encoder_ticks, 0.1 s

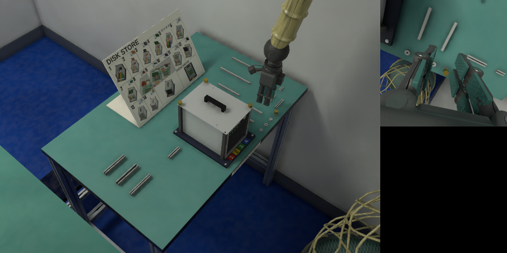R joints 141 20 -20 128 -9 -9 5, 513 -450 99, 1 0 -100, -40 -92 -1, 34. Torso joints 694. Base. Camera 699 627 1187, 6 -63 -77, -99 -10 0
3654,2271,1819,3500,1950,1943,2100,34,694,0,0,2048

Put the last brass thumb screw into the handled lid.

3642,2289,1814,3522,1866,1981,2010,34,694,0,0,2048
